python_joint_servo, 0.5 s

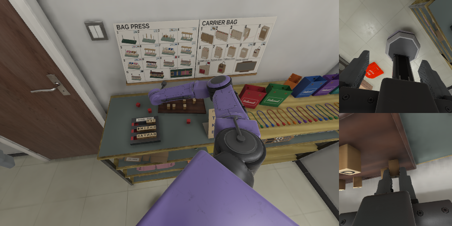R joints 77 60 75 85 -121 -81 -50, 588 -501 50, 37 -60 -71, 85 52 0, 17. L joints 151 41 54 106 98 110 -165, 427 176 406, 0 0 -100, 0 -100 0, 94. Torso joints 782. Head -46 51. Camera 103 -55 692, 44 -45 -78, -72 -69 0
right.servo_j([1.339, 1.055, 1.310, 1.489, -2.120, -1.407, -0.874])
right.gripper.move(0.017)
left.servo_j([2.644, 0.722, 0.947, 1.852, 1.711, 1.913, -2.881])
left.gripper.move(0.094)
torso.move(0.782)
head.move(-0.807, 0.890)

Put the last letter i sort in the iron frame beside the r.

right.servo_j([1.395, 1.066, 1.331, 1.806, -2.042, -1.655, -0.745])
right.gripper.move(0.000)
left.servo_j([2.644, 0.721, 0.947, 1.851, 1.711, 1.913, -2.882])
